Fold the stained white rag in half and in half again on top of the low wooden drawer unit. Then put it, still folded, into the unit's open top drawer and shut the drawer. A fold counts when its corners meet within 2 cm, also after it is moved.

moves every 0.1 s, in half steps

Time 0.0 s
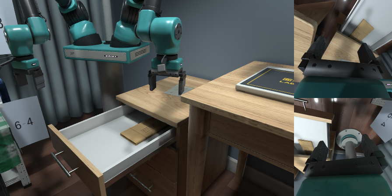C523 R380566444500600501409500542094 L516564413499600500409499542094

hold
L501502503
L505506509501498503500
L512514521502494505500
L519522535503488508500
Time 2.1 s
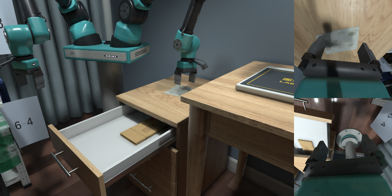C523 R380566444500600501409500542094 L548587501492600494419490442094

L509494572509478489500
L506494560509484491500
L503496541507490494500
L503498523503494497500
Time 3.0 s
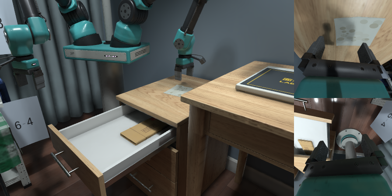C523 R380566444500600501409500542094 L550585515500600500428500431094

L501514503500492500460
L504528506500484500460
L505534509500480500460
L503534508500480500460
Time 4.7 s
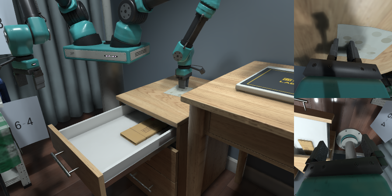C523 R380566444500600501409500542094 L550600517500600500439500421026

L500508500
L500508500
L500500500
hold
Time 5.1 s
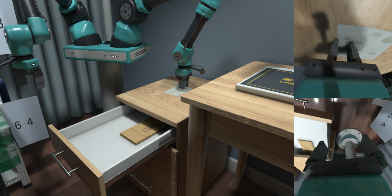C523 R380566444500600501409500542094 L550600517500600500439500421026

hold
hold
hold
hold
L500504500
L500506500
L500506500
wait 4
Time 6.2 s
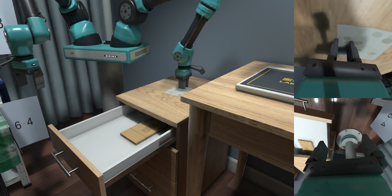C523 R380566444500600501409500542094 L550600517500600500439500421026

L500506500500500500494
hold
hold
hold
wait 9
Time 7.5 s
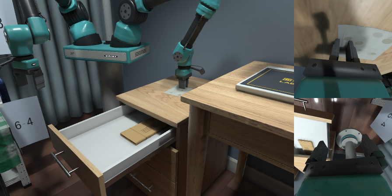C523 R380566444500600501409500542094 L550600518500600500439500421020

hold
hold
hold
hold
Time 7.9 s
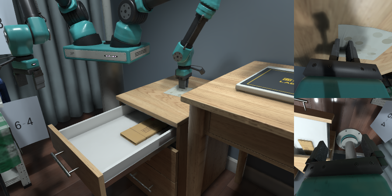C523 R380566444500600501409500542094 L550600518500600500439500421020

hold
hold
hold
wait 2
L499506502500500500497
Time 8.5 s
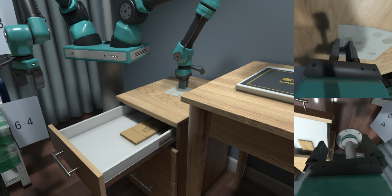C523 R380566444500600501409500542094 L550600518500600500439500421020

L499506502500500500509
L498506499499498502490
hold
L500506500
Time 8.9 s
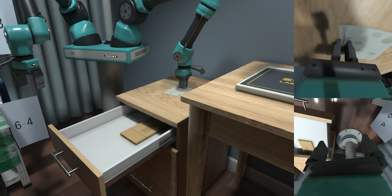C523 R380566444500600501409500542094 L550600518500600500440500420014

hold
L500506500500502500504
hold
L500508500500500500497
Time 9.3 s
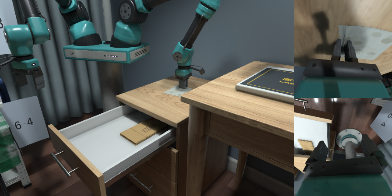C523 R380566444500600501409500542094 L550600518500600500439500421014

hold
hold
L499508502500500500497
hold
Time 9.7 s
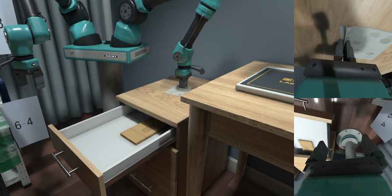C523 R380566444500600501409500542094 L550601518500600500440500420006

L500508500500500500506
hold
hold
hold
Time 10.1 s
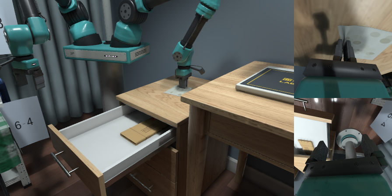C523 R380566444500600501409500542094 L550601518500600500439500420008

L500506500502500501495
hold
hold
hold
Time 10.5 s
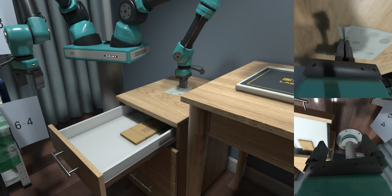C523 R380566444500600501409500542094 L550600518500600501439501420002

hold
hold
L500508500499500502490
L499508502
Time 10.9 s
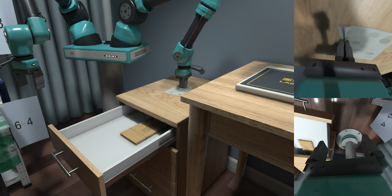C523 R380566444500600501409500542094 L550601518500600501439501420002

L499508502500500500500
hold
L500506500
hold
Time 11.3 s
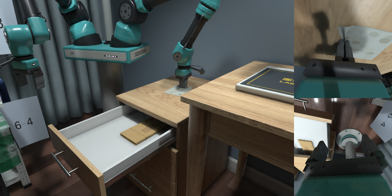C523 R380566444500600501409500542094 L550601518500600500439500420002

hold
hold
hold
hold
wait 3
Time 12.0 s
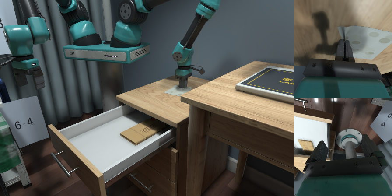C523 R380566444500600501409500542094 L550601518500600500439500420002

hold
hold
hold
hold
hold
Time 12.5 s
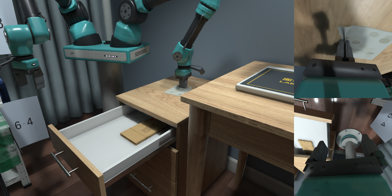C523 R380566444500600501409500542094 L550601518500600500439500420002

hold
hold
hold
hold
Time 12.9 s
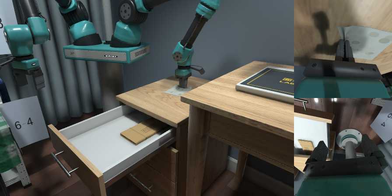C523 R380566444500600501409500542094 L550601518500600500439500420002

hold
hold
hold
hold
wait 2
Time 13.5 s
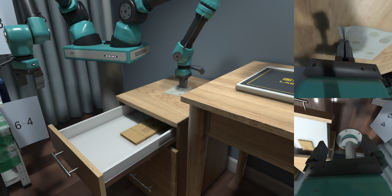C523 R380566444500600501409500542094 L550601518500600500439500420002

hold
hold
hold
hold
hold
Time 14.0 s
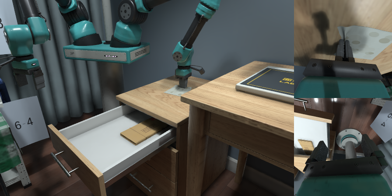C523 R380566444500600501409500542094 L550601518500600500439500420002

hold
L499492497
L496476494
L491466487
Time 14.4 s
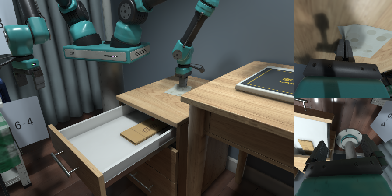C523 R380566444500600501409500542094 L549597517500600500440500420002

L487466481
L483472475
L482480472
L479488469
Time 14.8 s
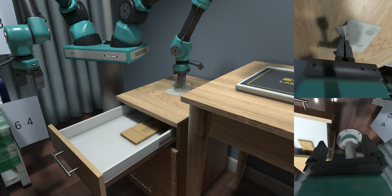C523 R380566444500600501409500542094 L545592511500600500439500420002

L477494468
L479502469
L480512471
L483518475
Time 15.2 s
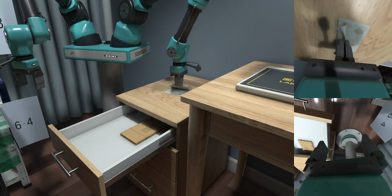C523 R380566444500600501409500542094 L541593505500600500439500420002

L486524478
L490528484
L494528489500500500516
L495518491
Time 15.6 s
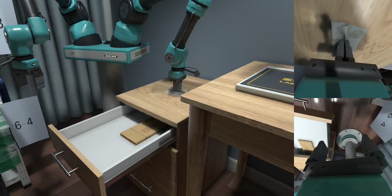C523 R380566444500600501409500542094 L539599501500600500440500420007

L495506491500500500530
L493498490
L492494490500500500526
L492486490
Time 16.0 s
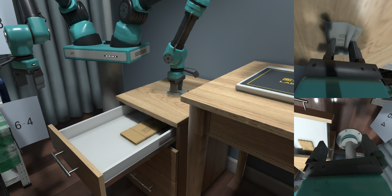C523 R380566444500600501409500542094 L537598500500600501440500420038

L492476490500500500516
L494470493
L497468497500492500500
L501474503500456500500
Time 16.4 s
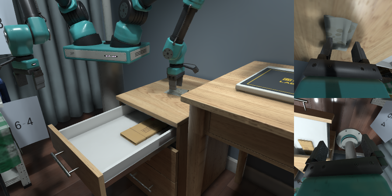C523 R380566444500600501409500542094 L536592498500600500445501416054

L503480508500418500500
L502484510500400500500
L503484508500396500500
L503484508500396500500
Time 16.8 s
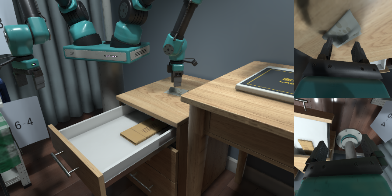C523 R380566444500600501409500542094 L537588500500600500516500401054

L502484510500396500500
L502486510500396500500
L503488508500404500500
L502494505500442500500
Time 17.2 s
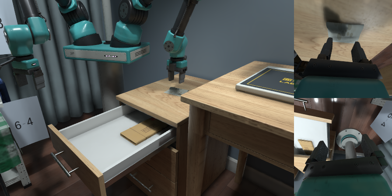C523 R380566444500600501409500542094 L537585502500600500577500436054

L502502501500478500500
hold
hold
hold
L498508495500540500492
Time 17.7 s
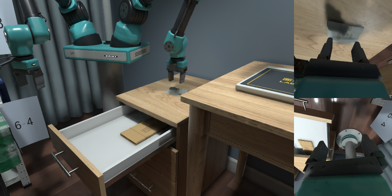C523 R380566444500600501409500542094 L538586502500600500580500440054

L497516488500580500485
L498518486502596501500
L498518484502598501487
L500518485500596500500
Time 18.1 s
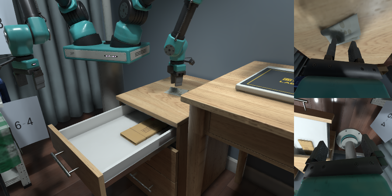C523 R380566444500600501409500542094 L537589499500600501526501403031

L499518487500596500493
L498518486500598500500
L498518486500588500500
L500524491500556500500
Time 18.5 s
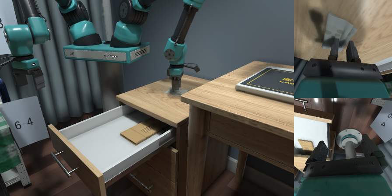C523 R380566444500600501409500542094 L537593496501600501457501410024

L499530497500520500500
L500528500
L500522500500500500500
L500516500
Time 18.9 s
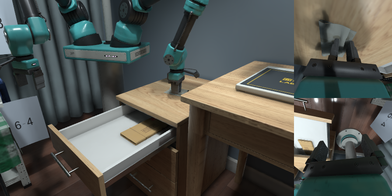C523 R380566444500600501409500542094 L537599495501600501449501414024

L500512500
L502506501
L503504503500500500496
L504504506
